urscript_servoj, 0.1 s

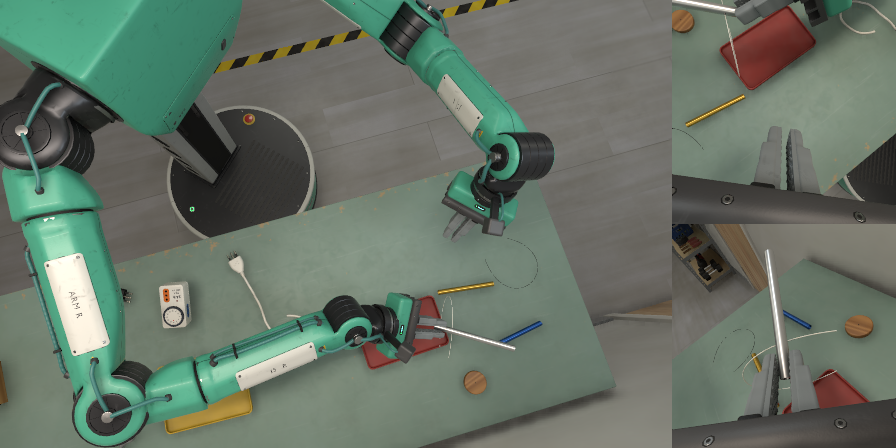R joints 74 47 -91 96 28 -31 -107, 762 -191 982, 80 35 -49, 28 -93 -22, 11. L joints 64 7 -42 72 -112 98 -41, 693 -27 1052, -3 -47 -88, -100 0 3, 6. Torso joints 680. Camera 566 -242 1824, -9 16 -98, 87 49 0
servoj([1.2948, 0.8235, -1.5835, 1.6806, 0.4911, -0.5354, -1.8624]) # right
rq_move(229) # right
servoj([1.1180, 0.1238, -0.7347, 1.2526, -1.9501, 1.7127, -0.7119]) # left
rq_move(241) # left
set_torso([0.680])

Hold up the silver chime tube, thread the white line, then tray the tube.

servoj([1.4716, 0.7864, -1.7992, 1.5580, 0.8785, -0.4013, -2.1114]) # right
rq_move(255) # right
servoj([1.1138, 0.1247, -0.7363, 1.2542, -1.9512, 1.7105, -0.7132]) # left
rq_move(236) # left
set_torso([0.683])
